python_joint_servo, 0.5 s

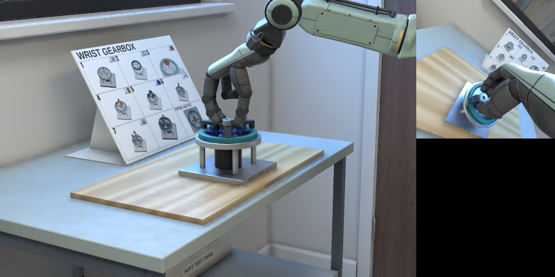R joints -27 -14 117 -16 -69 25, 456 149 144, 1 -1 -100, 100 5 1, 29, tips 19 32 149, 31 80 150, 8 80 150, -13 49 79. Torso joints 820. Camera -422 1288 451, 62 -75 -24, -78 -63 -2
arm.servo_j([-0.465, -0.238, 2.044, -0.277, -1.206, 0.428])
arm.gripper.move(0.029)
arm.move_thumb(0.019, 0.032, 0.149)
arm.move_index(0.031, 0.080, 0.150)
arm.move_middle(0.008, 0.080, 0.150)
arm.move_ring(-0.013, 0.049, 0.079)
torso.move(0.820)

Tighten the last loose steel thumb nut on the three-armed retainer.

arm.servo_j([-0.428, -0.243, 2.045, -0.204, -1.178, 0.322])
arm.gripper.move(0.024)
arm.move_thumb(0.019, 0.036, 0.149)
arm.move_index(0.031, 0.076, 0.150)
arm.move_middle(0.008, 0.077, 0.150)
